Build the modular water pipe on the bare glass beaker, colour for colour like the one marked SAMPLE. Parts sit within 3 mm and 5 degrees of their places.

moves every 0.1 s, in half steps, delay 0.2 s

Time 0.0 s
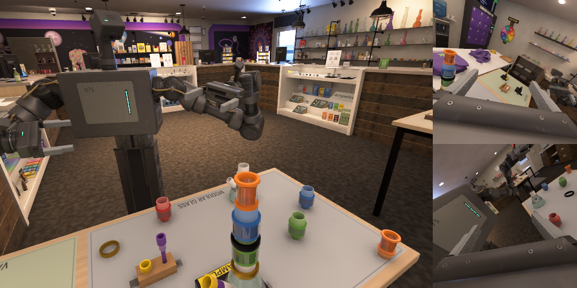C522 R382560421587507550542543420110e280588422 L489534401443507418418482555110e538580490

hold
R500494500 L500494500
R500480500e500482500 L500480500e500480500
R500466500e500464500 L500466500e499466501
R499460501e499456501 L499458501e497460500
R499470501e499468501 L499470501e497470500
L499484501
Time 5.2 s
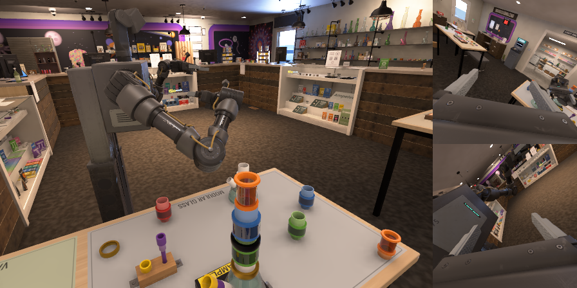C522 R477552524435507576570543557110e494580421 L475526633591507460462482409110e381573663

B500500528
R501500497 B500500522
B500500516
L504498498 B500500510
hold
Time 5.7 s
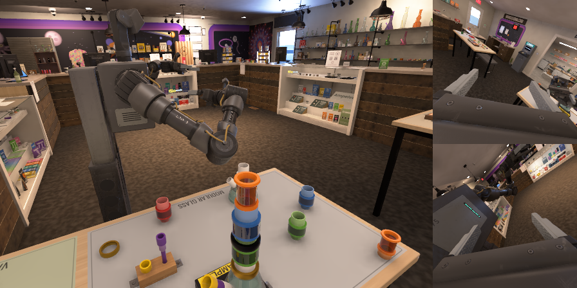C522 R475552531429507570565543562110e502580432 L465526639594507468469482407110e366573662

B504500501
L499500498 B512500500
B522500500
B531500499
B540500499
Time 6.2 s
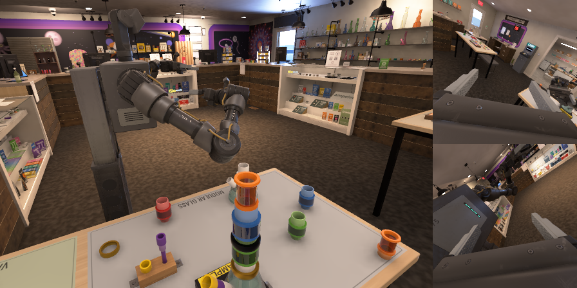C522 R479552533428507569565543563110e507580434 L467525641595507469470482406110e369573663

B547500499
B553500499
B559500499
B565500499
B568500499
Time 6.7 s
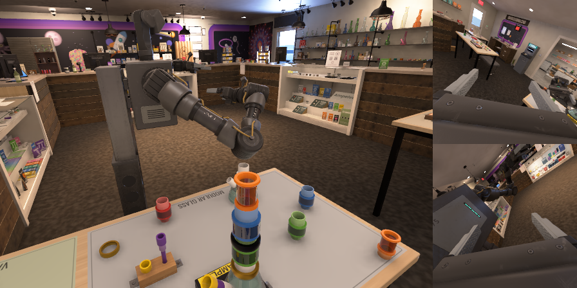C522 R503552541428507570565543563110e531580443 L492526650595507468470482406110e394573672

B569500499
B571500499
B573500500
B571500500
B567500499
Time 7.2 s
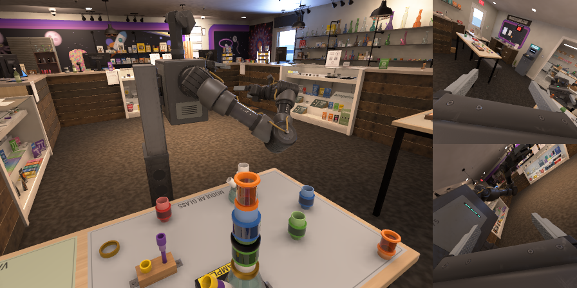C522 R538552554429507570565543562110e566580455 L528526662595507468470482406110e429573684

B564500499
B559500499
B554500499
B547500499
B540500500
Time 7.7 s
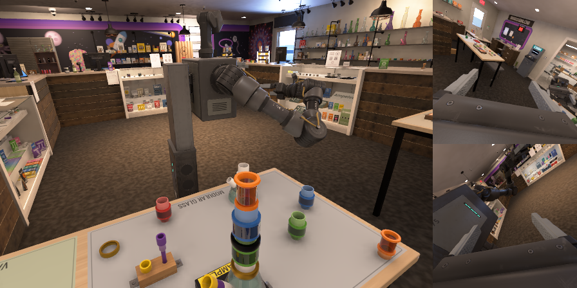C522 R573552566429507570565543562110e597580466 L562526674594507468469482407110e461573696

B531500500
B523500500
B513500500
B505500499
B500500496
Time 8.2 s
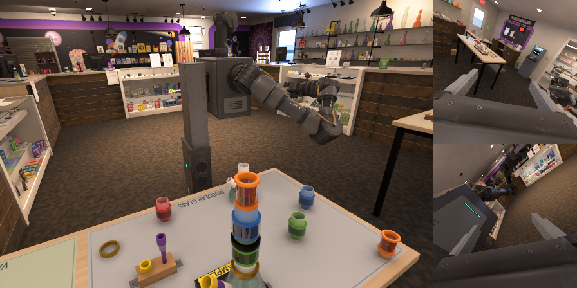C522 R585552570429507570565543562110e611580471 L575526678594507468469482407110e475573701

B499500491
B500500484
B500500478
R504502498 L506502499 B500500472
R501500497 B500500466
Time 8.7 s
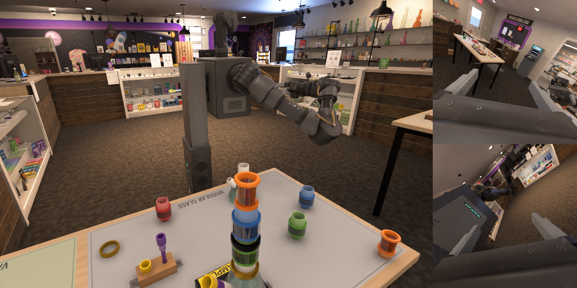C522 R585552566432507573568543559110e608580466 L579526675593507464465482408110e482573701

L499498498 B500500460
B500500455
B500500450
B500500445
R500500497 B500500441
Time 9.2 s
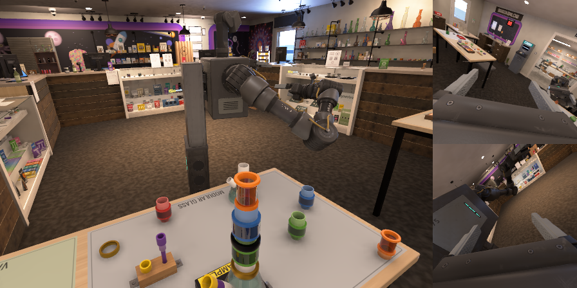C522 R586552552444507582576543548110e594580450 L597526661586507450452482414110e505573702

B500500435
L500498497 B500500431
B500500427
B500500425
B500500423
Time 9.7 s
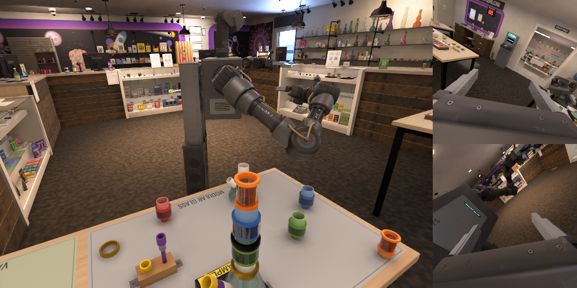C522 R584552530465507593586543529110e567580429 L621526633572507431433482428110e541572695

L498500499 B500500419
B500500416
B500500414
B500500413
B500500413
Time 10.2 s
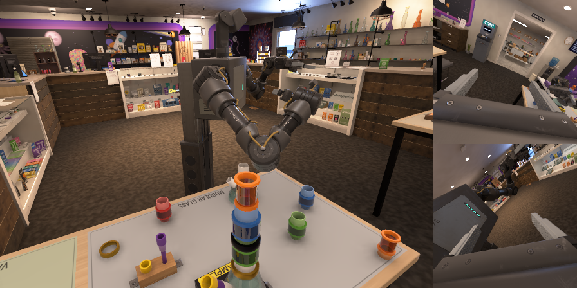C522 R575552505494507600590543502110e527580414 L640526592548507413414482451110e582572675

B500500413
B500500411
B500500411
B500500413
B500500413
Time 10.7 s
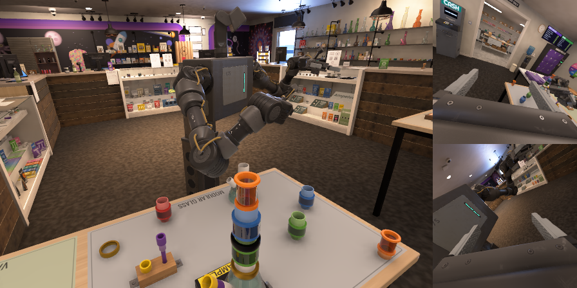C522 R556552482526507596586543473110e483580411 L646526544518507402403482481110e618572641

B500500415
B500500419
B500500420
B500500422
B500500427
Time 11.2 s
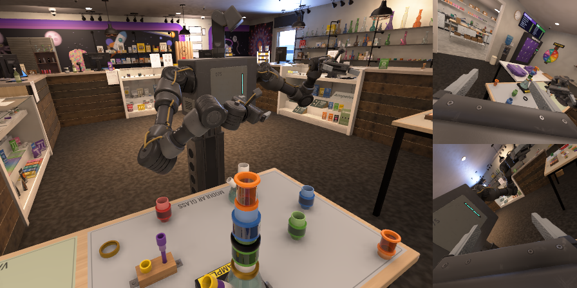C522 R532552467555507584574543448110e441580421 L637526498487507401402482512110e640572600

B500500430
L501500502 B500500434
B500500439
B500500443
B500500448
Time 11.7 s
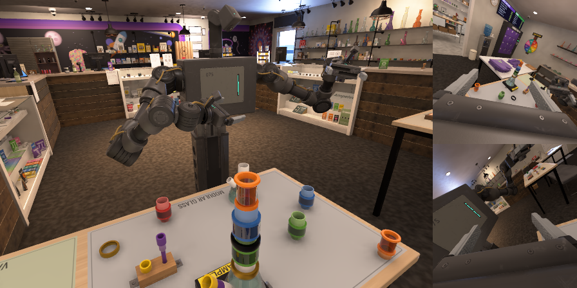C522 R510552460574507567558543431110e410580440 L619526464462507408408482536110e648573562

B500500453
B500500458
R501500502 L501500502 B500500465
B500500470
B500500476
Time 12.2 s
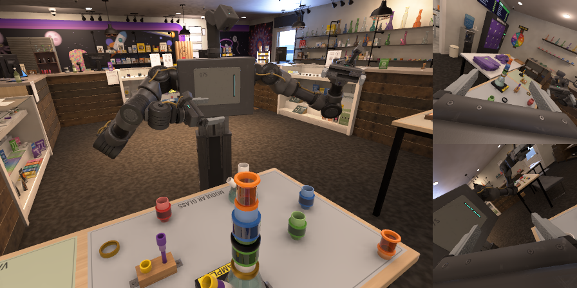C522 R495552459584507554546543422110e393580456 L603526445448507415416482551110e647573536

L501500502 B500500481
B500500487
R503500500 L503498503
hold
L501500501
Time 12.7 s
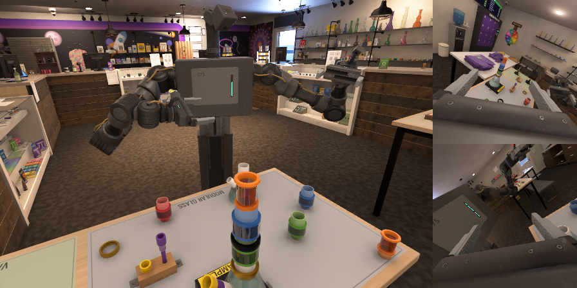C522 R489552460587507548541543420110e387581462 L597526439442507419419482556110e646573527

R500498500
hold
hold
hold
hold
